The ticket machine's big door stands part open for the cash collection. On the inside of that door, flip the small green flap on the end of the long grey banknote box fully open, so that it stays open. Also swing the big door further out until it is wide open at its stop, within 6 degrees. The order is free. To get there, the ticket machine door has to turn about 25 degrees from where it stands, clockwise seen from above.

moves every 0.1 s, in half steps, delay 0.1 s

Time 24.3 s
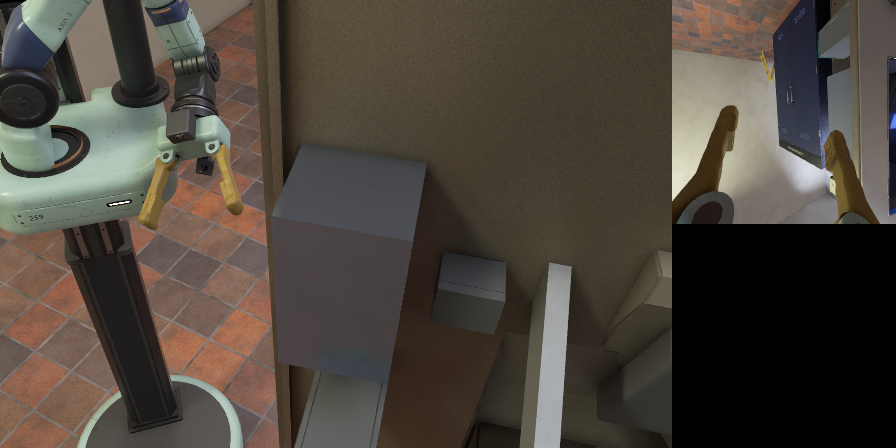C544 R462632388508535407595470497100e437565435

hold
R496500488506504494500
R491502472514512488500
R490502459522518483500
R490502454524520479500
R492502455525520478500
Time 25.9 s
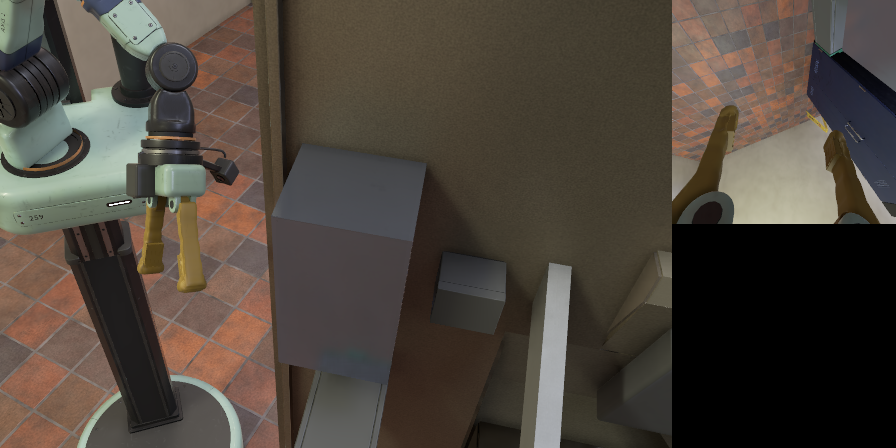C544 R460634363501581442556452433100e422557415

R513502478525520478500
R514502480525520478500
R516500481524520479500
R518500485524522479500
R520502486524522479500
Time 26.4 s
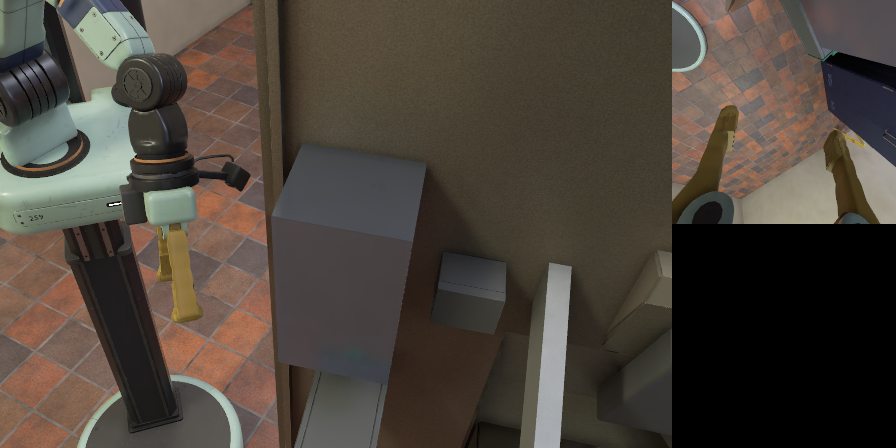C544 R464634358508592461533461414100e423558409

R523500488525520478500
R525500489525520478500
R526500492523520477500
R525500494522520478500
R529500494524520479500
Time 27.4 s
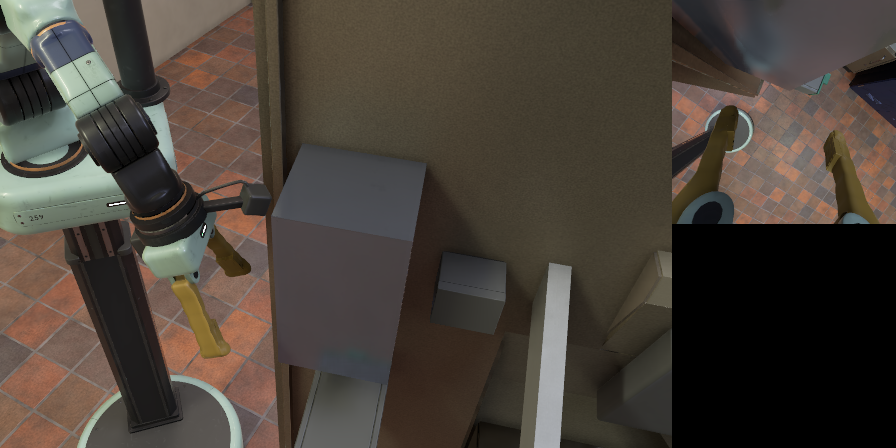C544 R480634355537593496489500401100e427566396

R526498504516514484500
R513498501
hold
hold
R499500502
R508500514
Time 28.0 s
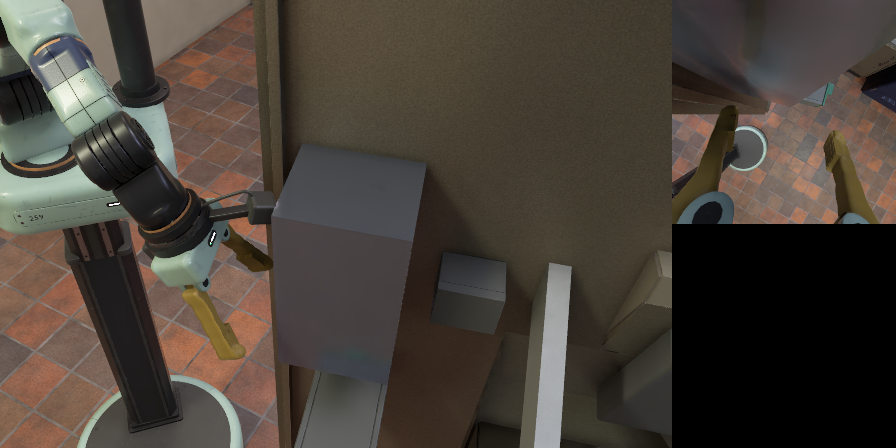C544 R483634355543590500483508402100e427567394

R517502526
R516502533
R510500534500502500500
R507500539502504501500
R505500550504506500500
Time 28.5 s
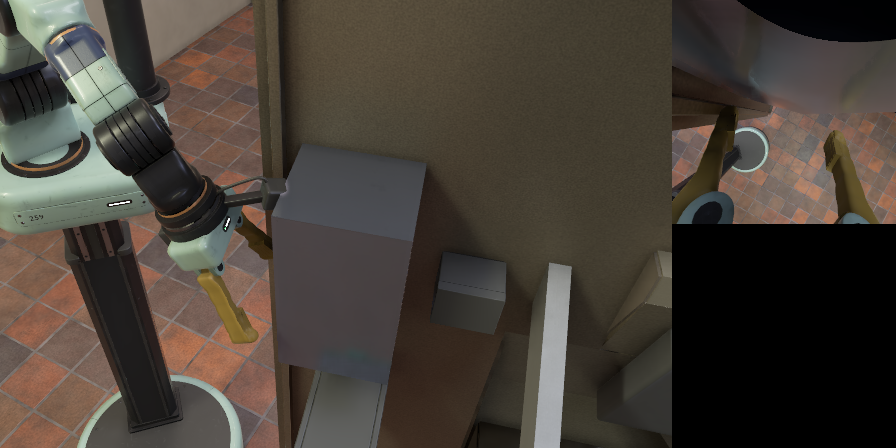C544 R486634362543590499482507402099e428565399

R510502573504506500500
R516502591504506500500
R520502603506508501500
R524502608506508501500
R525502606507508500500
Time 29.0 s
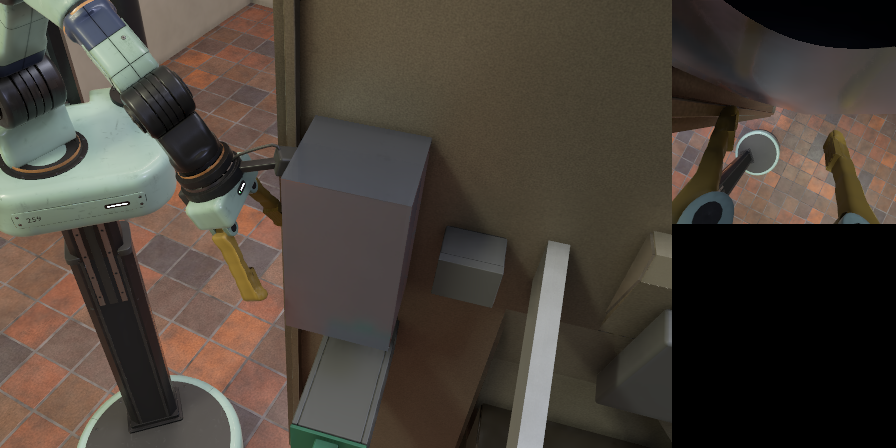C544 R489635381543590499475511404100e426560409

R525502599507510500500
R525502592507510500500
R526502590508510498500
R529502592508508498500
R534502592507508497500
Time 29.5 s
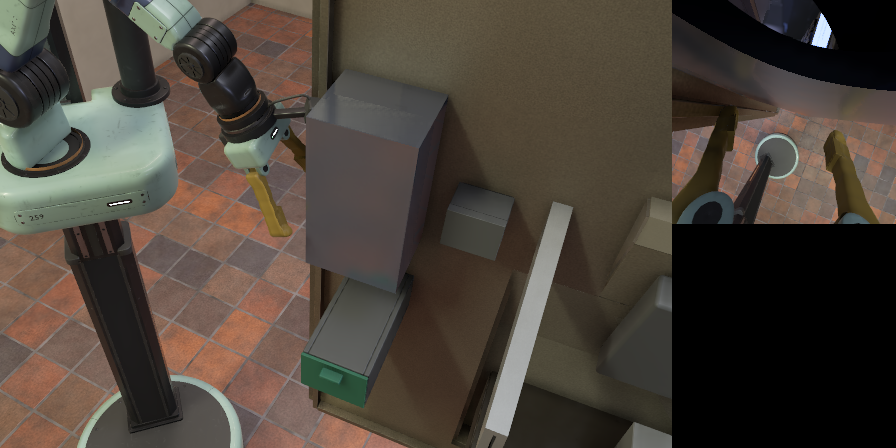C544 R496636406543590499466516407100e427559418

R537502594507508497500
R540502594508510495500
R542502590508510495500
R540502582506508494500
R537504571506506494500
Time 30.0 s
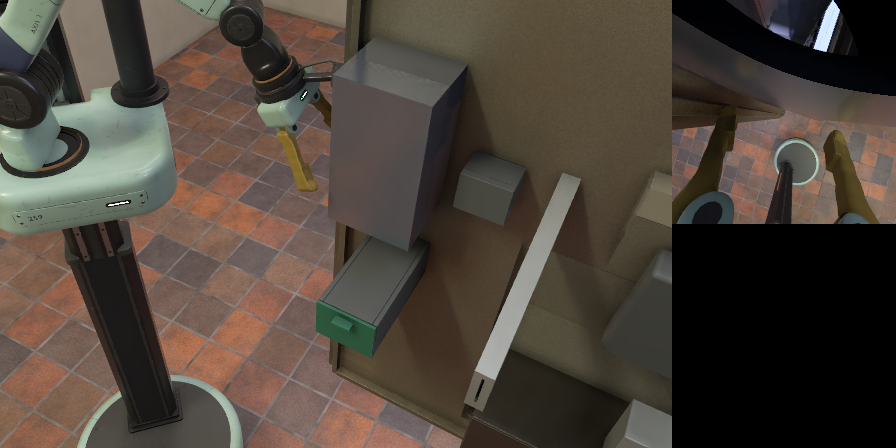C544 R506636429546589500459521411100e434562426

R533504562506506494500
R528502554506506494500
R525500548506504494500
R523500539506504494500
R522502534
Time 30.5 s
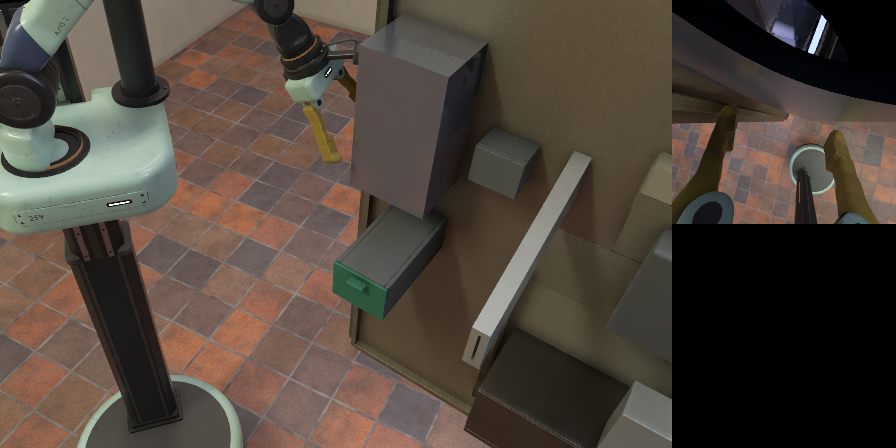C544 R514637444550586501455526414100e439567432

R517502526502502497500
R512500519502502497500
R506500510
hold
hold
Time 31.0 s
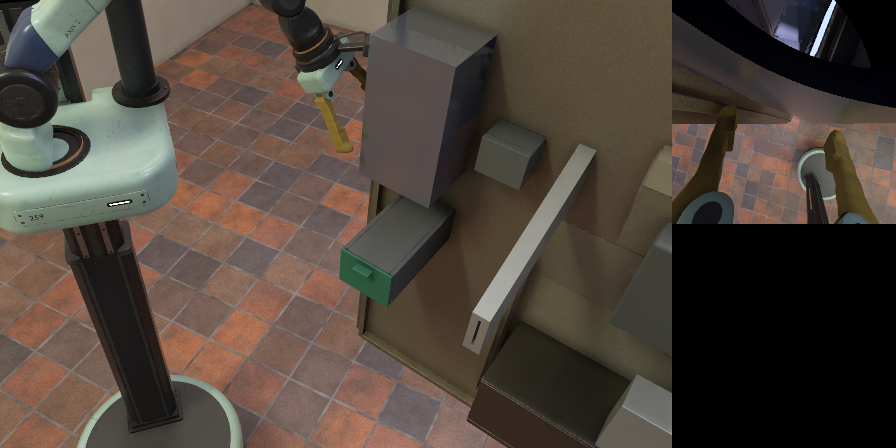C544 R517638450552585501454529416100e441569434

hold
hold
R481502482503498502500
R460508462509498505500
R444514441512498507500
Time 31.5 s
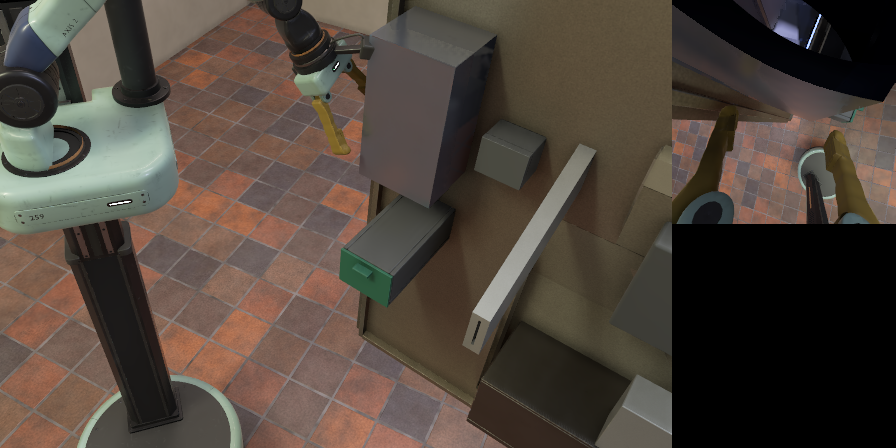C544 R513638446551586504455531416100e439566432

R438520428514498508500
R441528419513498510500
R453534414513500510500
R473542412510500511500
R488550411507500509500
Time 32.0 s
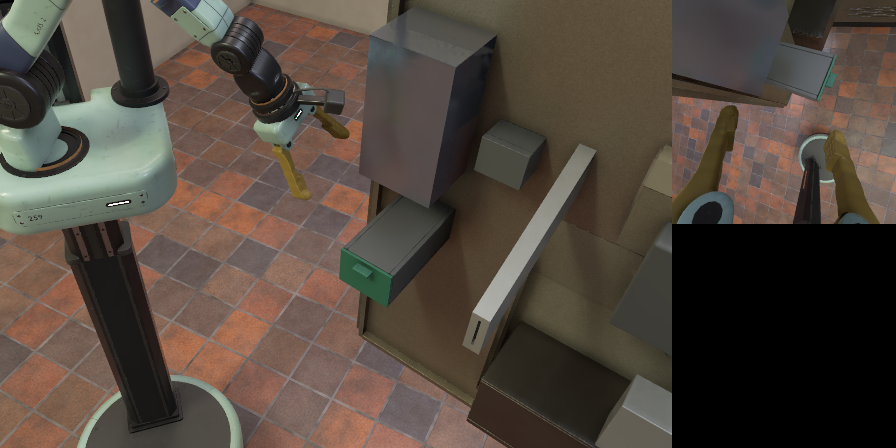C544 R501646426544588515453537420100e435562420

R503556413504500505500
R512560417503500502500
R524564421
R533568429501500503500
R539572439
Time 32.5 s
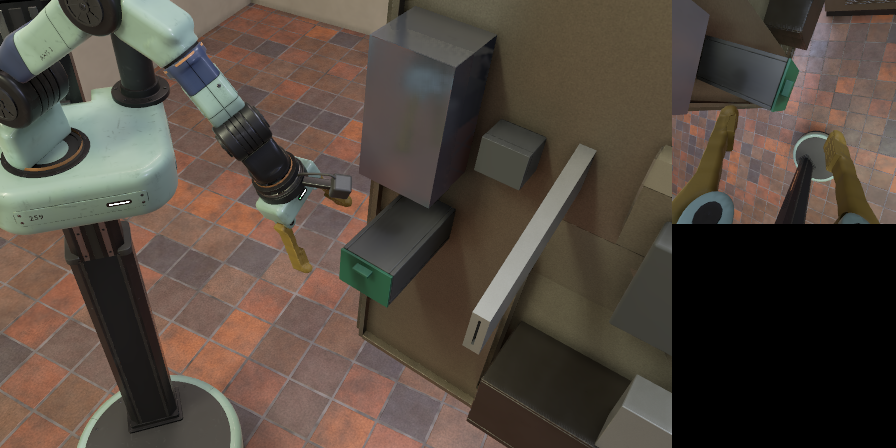C544 R505661405542589518453539421100e445575407

R540574449
R531564463
R521548477
R511526490
R504510498
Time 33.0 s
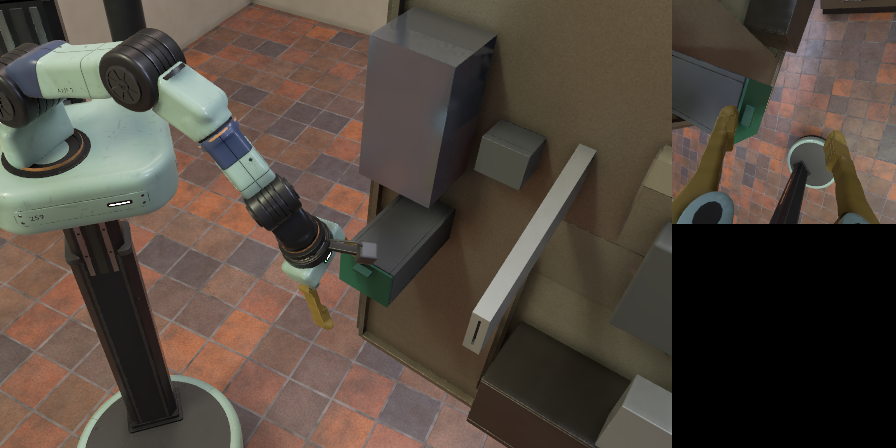C544 R512675396541589518452538421100e452590401

hold
hold
R502514501
R503528502
R502532501
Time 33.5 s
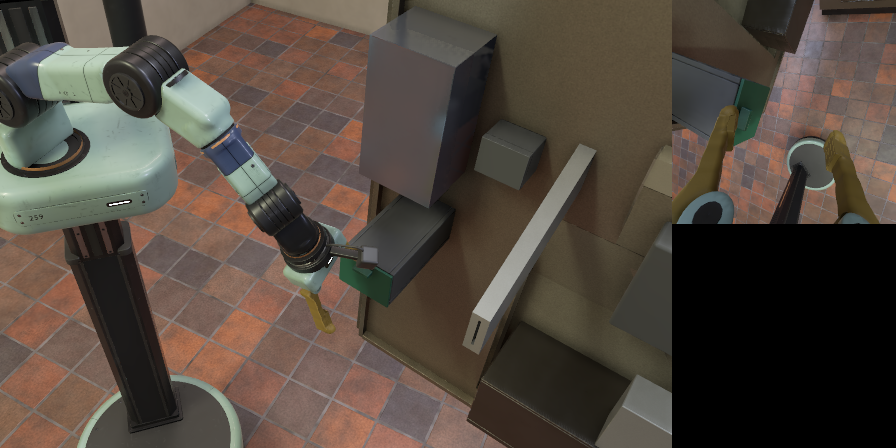C544 R513678397541589518452538421100e453592401

R500526500
R498516499
R496508495
R493508491
R488510486
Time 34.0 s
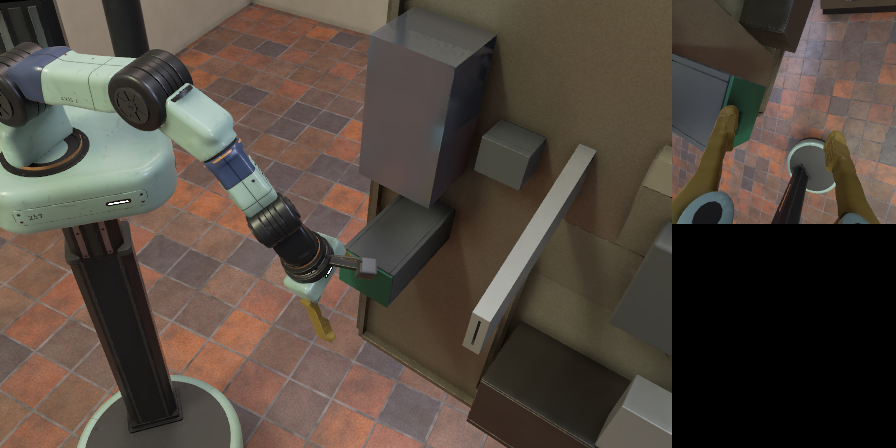C544 R513681396542589519452539421100e453595400

R483514478
R475520471
R470530468
R466542468496496502500
R468556476498494503500
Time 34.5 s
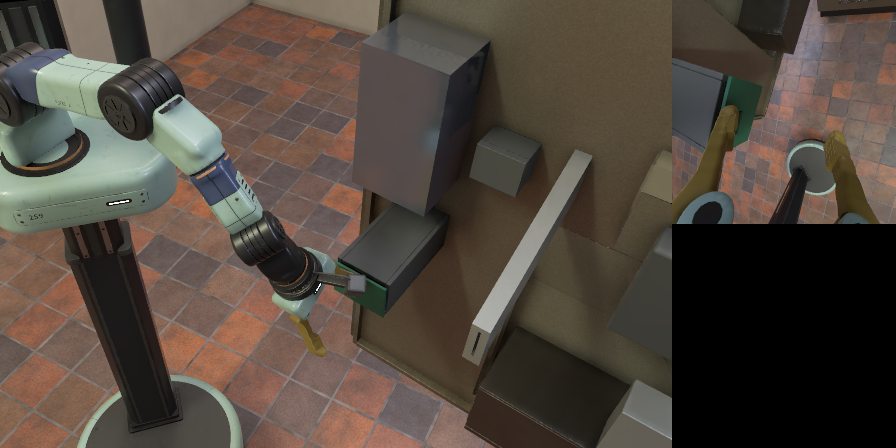C544 R508684387545587520452542423100e451596395

R478562489499494502500
R489560498498494499500
R495554497500496496500
R495554492503498495500
R500558496505498496500
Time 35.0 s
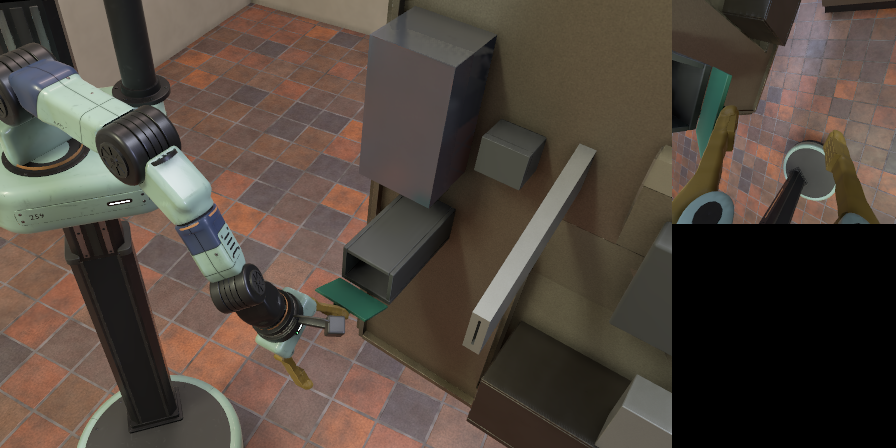C544 R504698385547585525457546423100e449610390

R506554501503498495500
R509546508503498495500
R505528508
R502510504501500498500
hold
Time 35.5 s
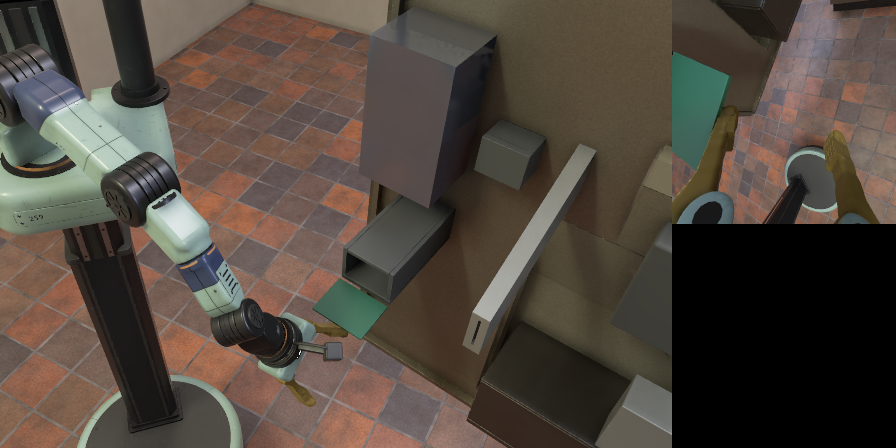C544 R505708386549583528459550423100e447623391

hold
R488494486499500502500
R476484470496502502500
R469466463495502504500
R465450465493502508500
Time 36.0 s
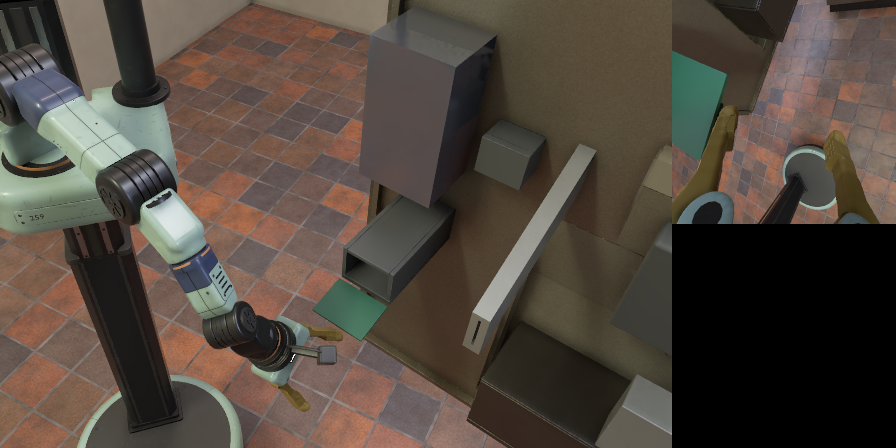C544 R502704381548584526458548423100e447618388

R462430470492502509500
R462414477492504509500
R462404486492504509500
R461402491492502509500
R467416497495500509500
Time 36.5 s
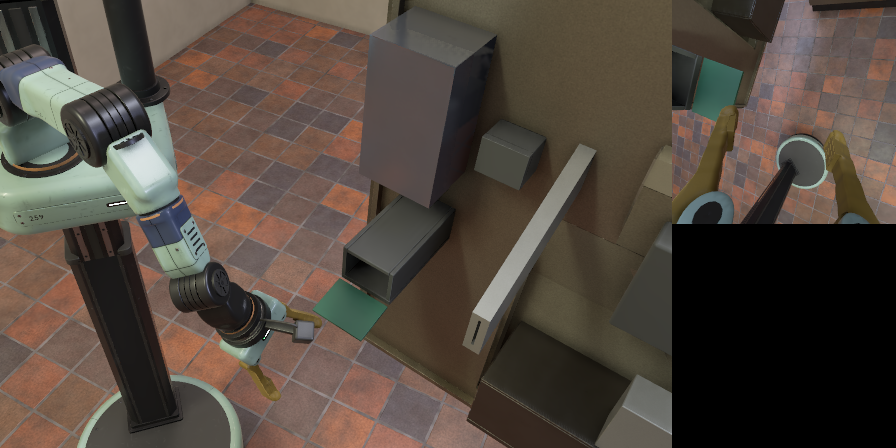C544 R492683375542589518453539421100e443591387

R476438502498500508500
R486466503
R496488502501500503500
hold
hold
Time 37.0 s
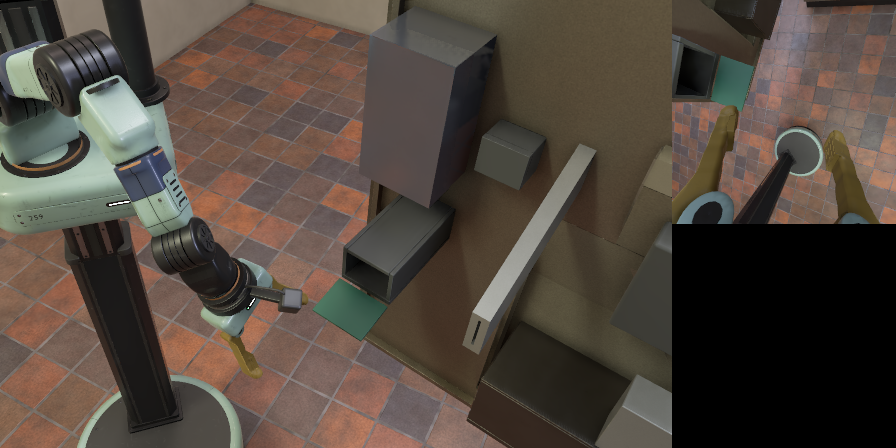C544 R489674375539591517451536421100e440583389

hold
hold
hold
hold
hold
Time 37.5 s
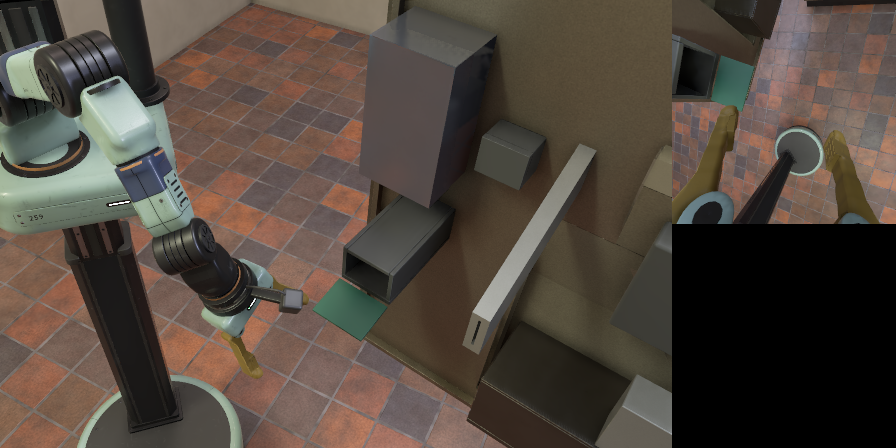C544 R489674376539591517451536421100e440583389

hold
hold
hold
hold
hold
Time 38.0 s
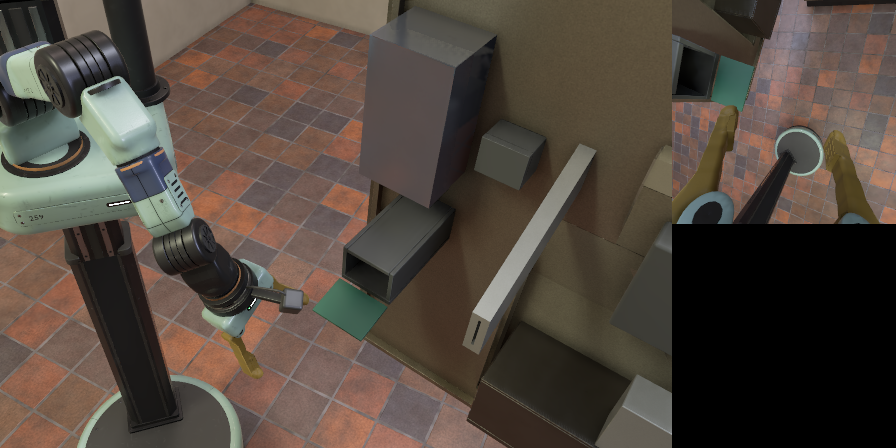C544 R489674375539591517451536421100e440583389

done
